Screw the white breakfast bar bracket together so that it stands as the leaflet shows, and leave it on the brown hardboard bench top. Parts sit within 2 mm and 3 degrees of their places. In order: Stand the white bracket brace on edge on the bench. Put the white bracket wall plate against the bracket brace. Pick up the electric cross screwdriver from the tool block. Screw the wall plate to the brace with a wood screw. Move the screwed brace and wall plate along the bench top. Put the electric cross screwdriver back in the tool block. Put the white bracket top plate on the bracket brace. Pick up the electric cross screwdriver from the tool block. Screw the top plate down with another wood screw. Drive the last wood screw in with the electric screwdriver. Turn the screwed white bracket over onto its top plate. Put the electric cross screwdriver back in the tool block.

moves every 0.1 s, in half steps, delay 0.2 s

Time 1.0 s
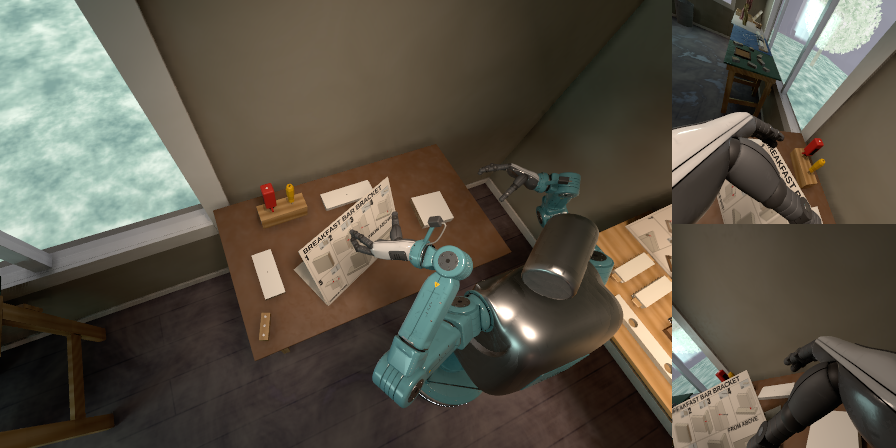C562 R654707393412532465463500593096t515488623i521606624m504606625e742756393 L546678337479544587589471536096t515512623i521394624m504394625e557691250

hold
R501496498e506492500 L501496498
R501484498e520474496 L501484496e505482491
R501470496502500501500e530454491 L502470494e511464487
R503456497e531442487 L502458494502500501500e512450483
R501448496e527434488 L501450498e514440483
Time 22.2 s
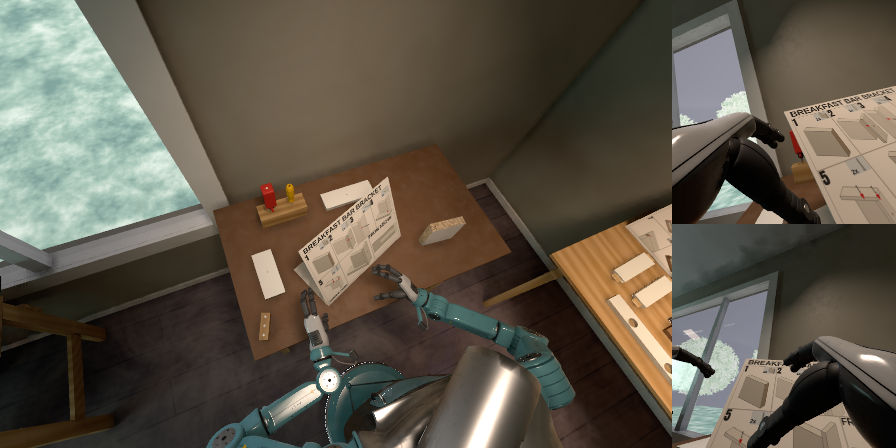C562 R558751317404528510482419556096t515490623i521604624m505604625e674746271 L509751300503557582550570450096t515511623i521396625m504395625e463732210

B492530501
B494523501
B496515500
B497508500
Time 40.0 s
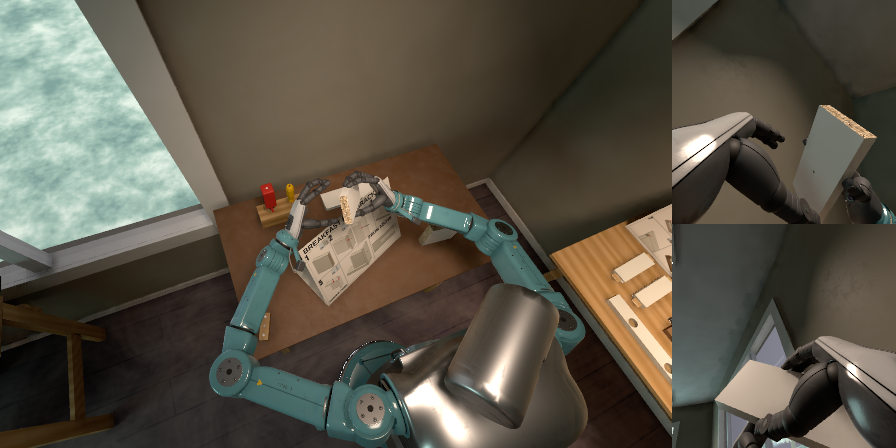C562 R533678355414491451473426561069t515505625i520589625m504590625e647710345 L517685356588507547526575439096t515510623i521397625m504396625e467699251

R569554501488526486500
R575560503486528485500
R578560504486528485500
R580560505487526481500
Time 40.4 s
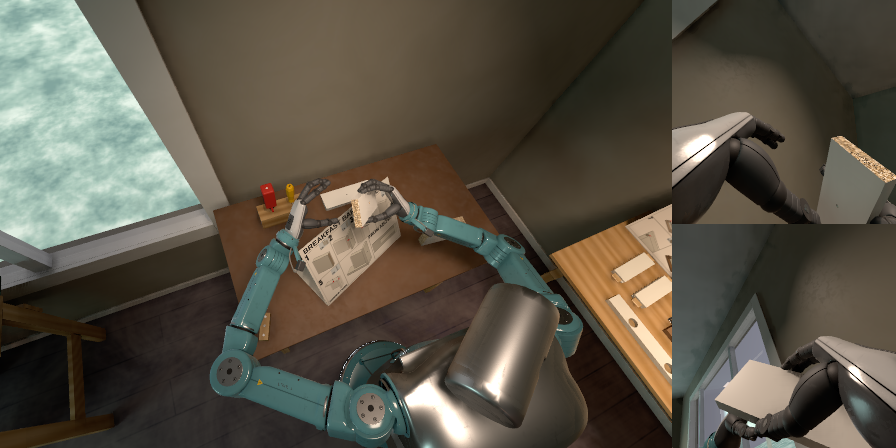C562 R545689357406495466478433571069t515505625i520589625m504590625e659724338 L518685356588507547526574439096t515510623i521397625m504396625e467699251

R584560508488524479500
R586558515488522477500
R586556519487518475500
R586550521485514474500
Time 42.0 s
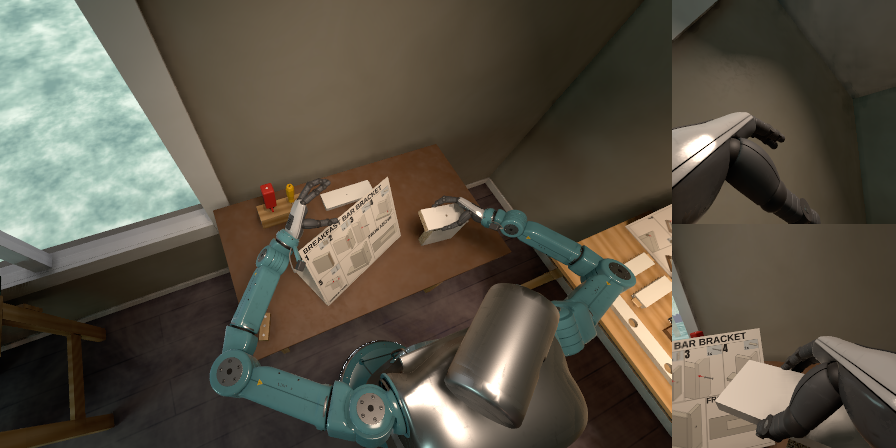C562 R619734375425565486472488595069t513505625i520589625m504590625e715702311 L518685356588507547526575439096t515510623i521397625m504396625e467699251

R555546519492502479500
R530544510495502488500
R511540504
R500524500
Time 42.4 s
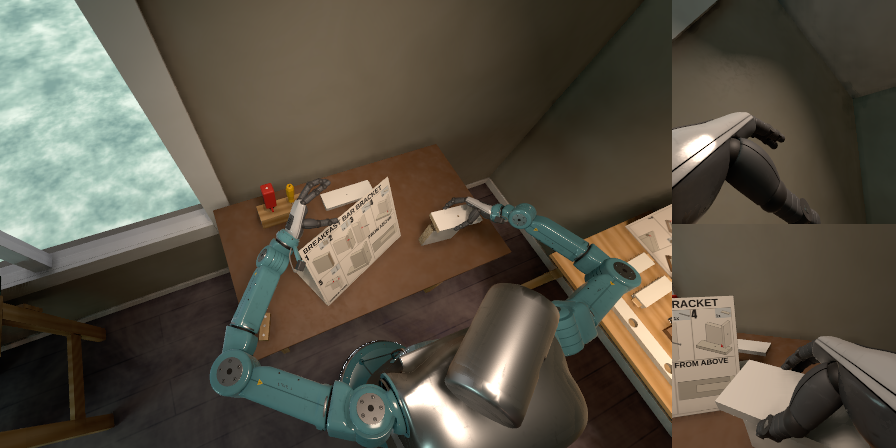C562 R634745380438576481472501596069t513505625i520589625m504590625e716699310 L518685356588507547526574439096t515510623i521397625m504396625e467699251

Rt505547489
hold
hold
hold
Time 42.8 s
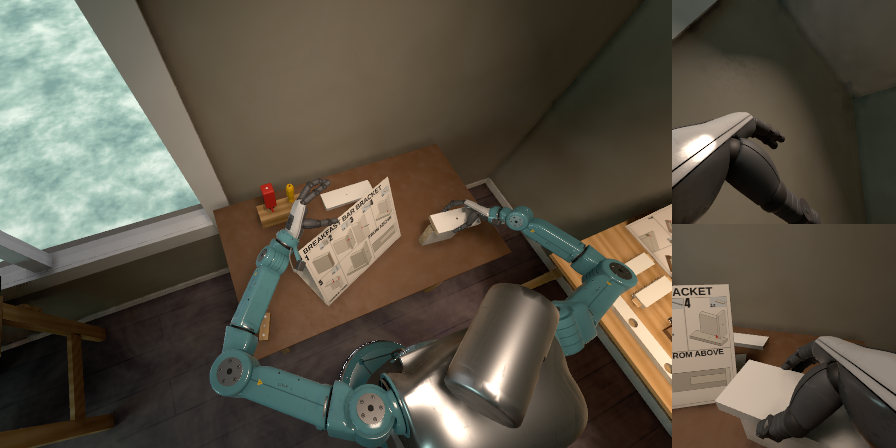C562 R634749380438576481472502596069t514505625i520589625m504590625e716701310 L518685356588507547526575439096t515510623i521397625m504396625e467699251

hold
hold
hold
R500498500
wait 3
R500506500499500497500t505540492i500472497m500485498
R500514500499500496500t504533495i500477498m500488499
R500514500t504528497i500480499m500490499
R500510500t502525498i500482500m500491500
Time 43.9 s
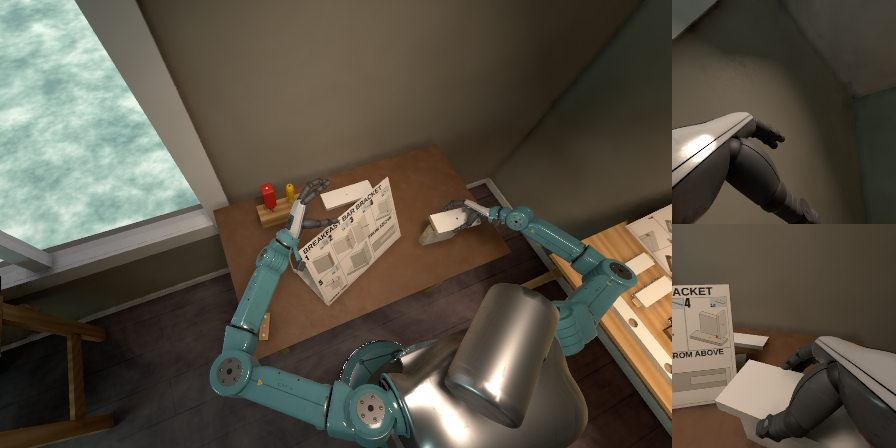C562 R634749380439577481472502596070t514505625i521589625m504590625e716701310 L518685356588507547526575439096t515510623i521397625m504396625e467699251

R500506500t502523498i500484499m500492499
Rt501521499i500485500
Rt501520499m500493499
Rt501520499i500487500m500494500
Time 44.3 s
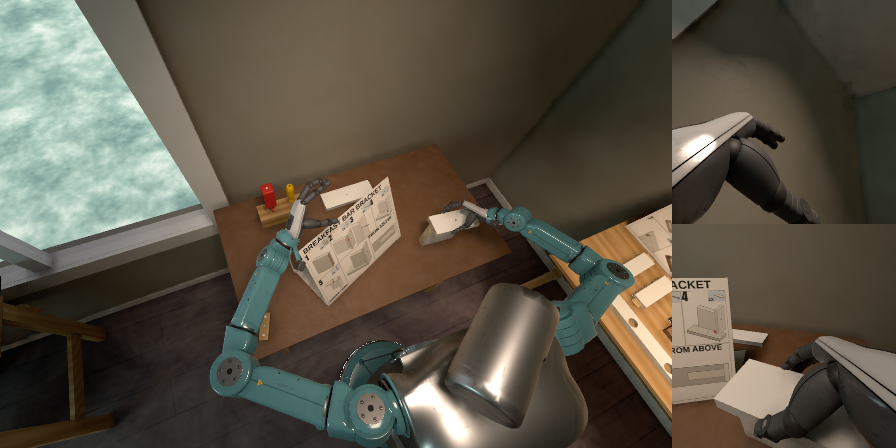C562 R634751380440577481472502596070t516504625i521589625m504590626e715702311 L518685356588507547526575439096t515510623i521397625m504396625e467699251

Rt501519499
R502500501i500488500
R501500503t501518500
R501500503
hold
Rm500495499
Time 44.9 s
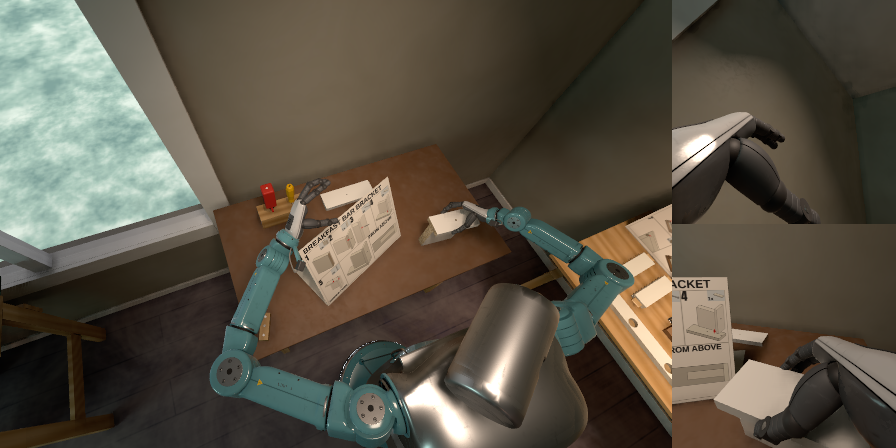C562 R634752380440577481472502596071t516504624i521589625m504590626e715703311 L518685356588507547526575439096t515510623i521397625m504396625e467699251

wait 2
Rt500509500i500494500m500497500
Rt500499500i500499500m500500501
Ri500501500m500501500
Rt500499500i500502500m500502500
Rt500499500i500502500m500502500
Rt500498500i500503500m500503500
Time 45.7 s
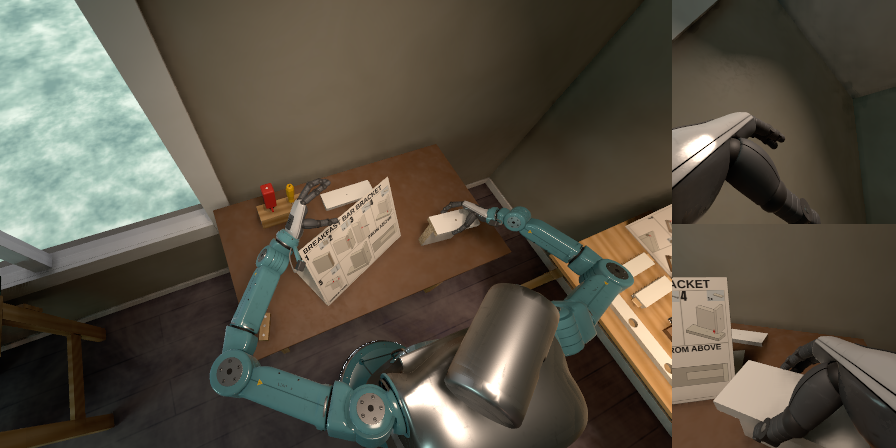C562 R634752380440577481472502596075t515501624i521591625m504591626e715703311 L518685356588507547526575439096t515510623i521397625m504396625e467699251

Rt500492500i500508500m500507500
Rt500494500
hold
hold
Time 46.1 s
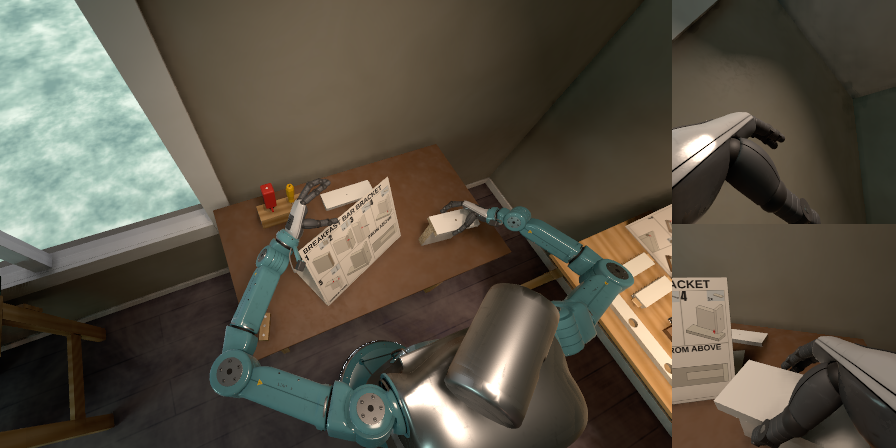C562 R634751380440578481472502596086t515496624i521597625m504596626e715703311 L518685356588507547526575439096t515510623i521397625m504396625e467699251

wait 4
R500502500
hold
hold
hold
R508478502 L500502500494496500500
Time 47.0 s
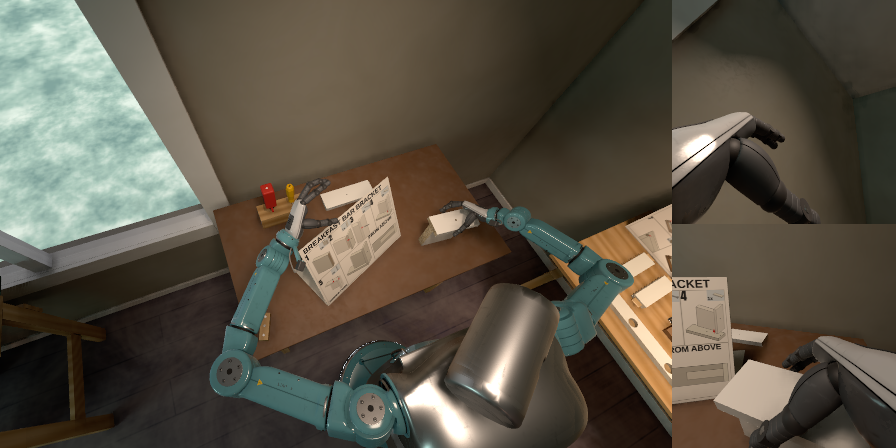C562 R634752380440578481472502596090t515494624i521599625m504599626e715703311 L518685356588507547526575439096t515510623i521397625m504396625e467699251

R513454506 L501506498486494498500
R513434512498502506500 L499508496480490498500
R507424517496504513500 L499510496474488496500
R498418525494504525500 L499510496471486497500
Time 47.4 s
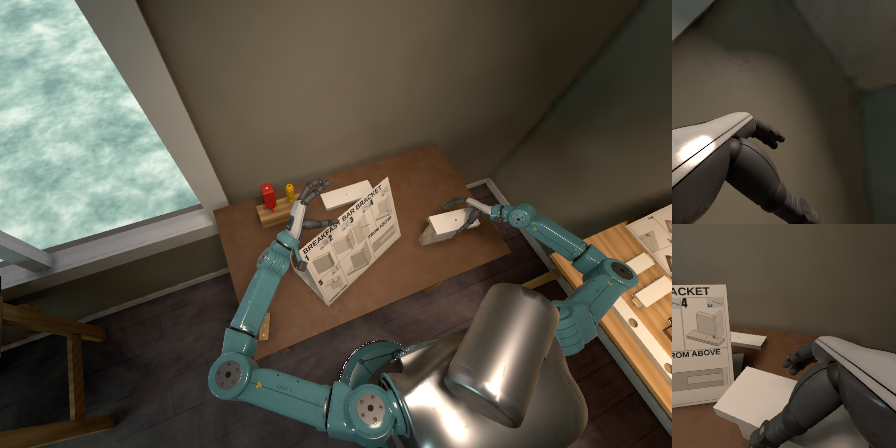C562 R636746381440577481472502596090t515494624i521599625m504599626e716700310 L518686356587510549529570435096t515510623i521397625m504396625e466699250

R492418531494506534500 L501512496470486497500
R489416534492506537500 L501512496470486497500
R487416536492506537500 L501510496473488498500
R485420533492506537500e484518518 L501508496479490500500
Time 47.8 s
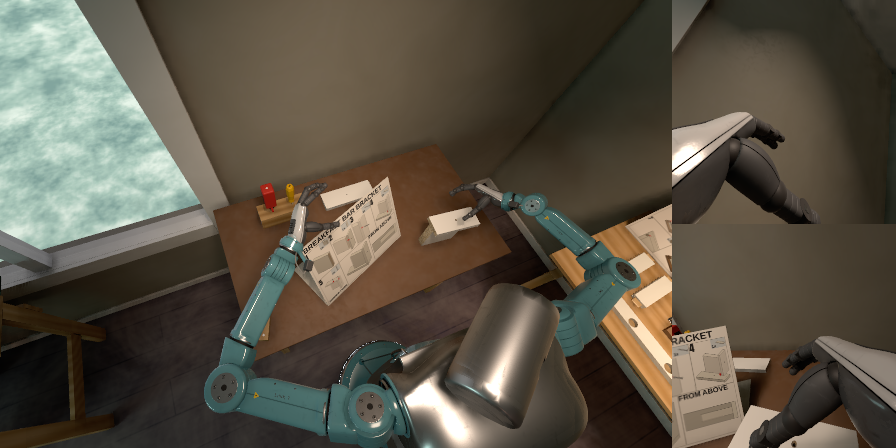C562 R634725388423561480476501597090t515494624i521599625m504599626e715700312 L517689356581520555539552424096t515510623i521397625m504396625e465701244

R486424531493508536500 L501506498485492500500
R490438526495506528500 L500504500492496498500
R494456519496504520500
R495478509
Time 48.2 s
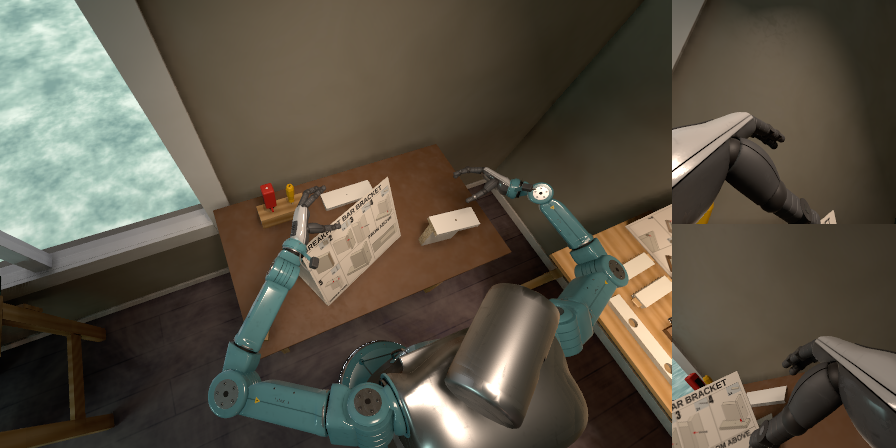C562 R631709394410539482480500598090t515494624i521599625m504599626e712703315 L517690355578526557543543421096t515510623i521397625m504396625e466706243

hold
R500500500
hold
hold
B500502500
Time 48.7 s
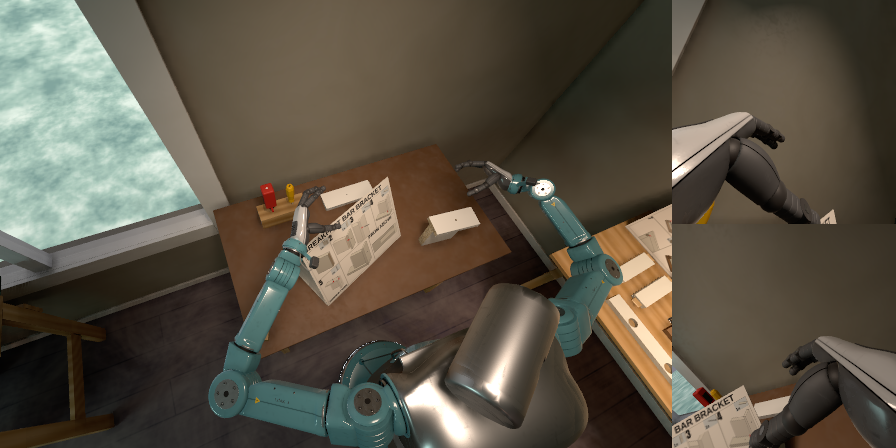C562 R631706395408535482481500598090t515494624i521599625m504599626e711704316 L517690355578526557543543421096t515510623i521397625m504396625e466706243

B501508500
B502516501
B503525502
B504533502
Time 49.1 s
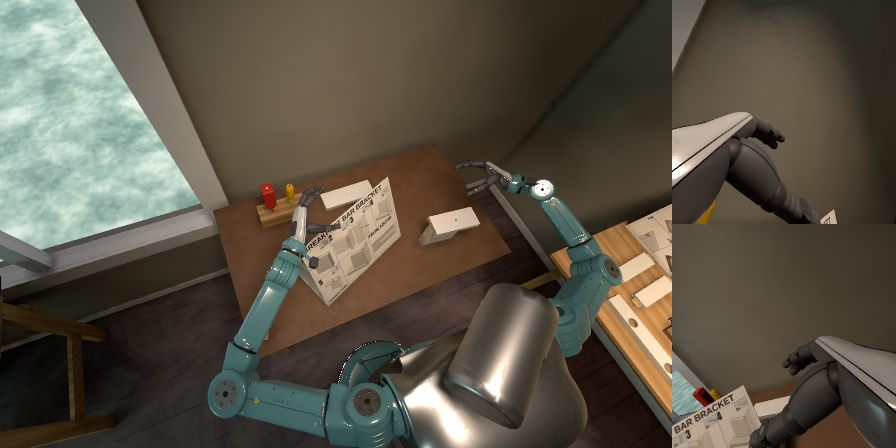C562 R629706395408535482481500598090t515494624i521599625m504599626e708704316 L516690355578526557543543421096t515510623i521397625m504396625e463706242

L496500499 B505540502
B505546503
B506552503
B507557503
